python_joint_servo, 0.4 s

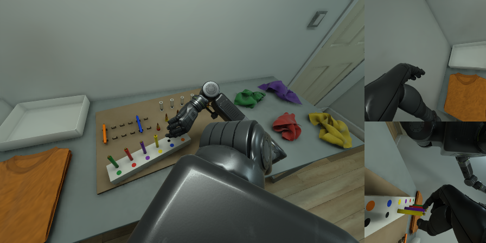R joints -33 37 52 125 122 -93 -124, 239 -327 943, 68 43 -60, -42 89 16, 13, tips 15 27 125, 15 67 126, 6 43 73, -10 40 65, -22 40 59. L joints 122 17 -52 58 63 -115 33, 522 152 1373, 0 0 -100, -100 0 0, 96, tips 15 12 123, 21 -106 124, 4 -106 125, -13 -107 122, -28 -104 102. Torso joints 282. Base. Head -61 48. Camera 53 -70 1369, 30 -58 -76, -87 -49 4
right.servo_j([-0.573, 0.639, 0.907, 2.185, 2.129, -1.615, -2.159])
right.gripper.move(0.013)
right.move_thumb(0.015, 0.027, 0.125)
right.move_index(0.015, 0.067, 0.126)
right.move_middle(0.006, 0.043, 0.073)
right.move_ring(-0.010, 0.040, 0.065)
right.move_little(-0.022, 0.040, 0.059)
left.servo_j([2.128, 0.296, -0.910, 1.019, 1.099, -2.009, 0.572])
left.gripper.move(0.096)
left.move_thumb(0.015, 0.012, 0.123)
left.move_index(0.021, -0.106, 0.124)
left.move_middle(0.004, -0.106, 0.125)
left.move_ring(-0.013, -0.107, 0.122)
left.move_little(-0.028, -0.104, 0.102)
torso.move(0.282)
base.move(0.000, 0.000, 0.000)
head.move(-1.056, 0.833)

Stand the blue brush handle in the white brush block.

right.servo_j([-0.502, 0.828, 0.817, 2.092, 2.103, -1.516, -1.816])
right.move_thumb(0.015, 0.026, 0.125)
right.move_middle(0.006, 0.043, 0.074)
right.move_little(-0.021, 0.039, 0.060)
left.servo_j([2.124, 0.299, -0.909, 1.023, 1.099, -2.008, 0.574])
torso.move(0.283)
head.move(-1.053, 0.831)
